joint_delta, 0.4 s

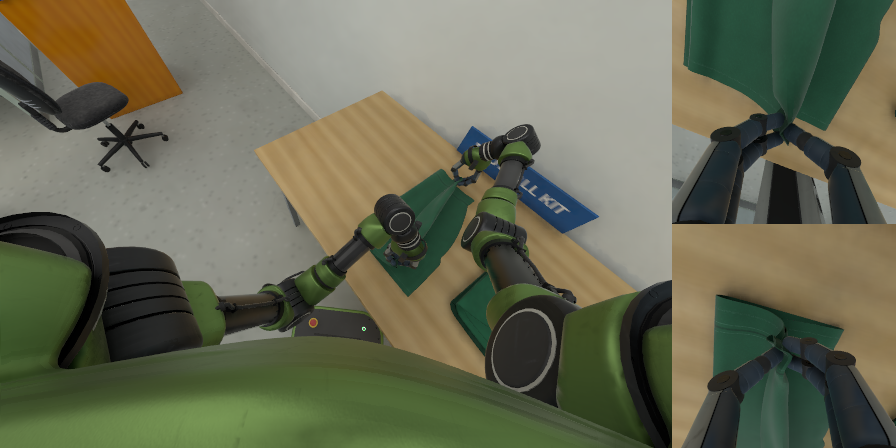R joints 24 44 55 40 -94 98, 691 -414 73, 0 0 -100, -46 -89 0, 0, tips 0 -9 145, 12 7 146, -12 8 146. L joints -49 12 112 38 -103 127, 326 -161 105, 0 0 -100, -46 -89 0, 0, tips 0 7 143, 12 -7 145, -12 -6 145. Torso joints 568. Base. Camera 97 5 773, 45 5 -89, 11 -99 0

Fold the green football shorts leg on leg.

R514464539490551559500t500530480i500476487m500476487 L476499444517506417500t500474483i500522488m500521488 B500500500
